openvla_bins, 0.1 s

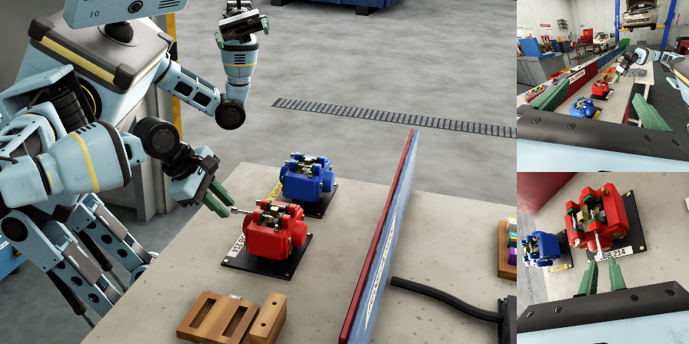R -66 69 1168, 57 63 52, -32 76 -57, 19. L -39 -344 1485, 8 51 -85, -95 28 9, 110. Base. Camera 1573, 0 -89 -45

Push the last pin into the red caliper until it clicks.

126 127 129 128 128 128 43 128 128 128 128 128 128 255 128 128 128
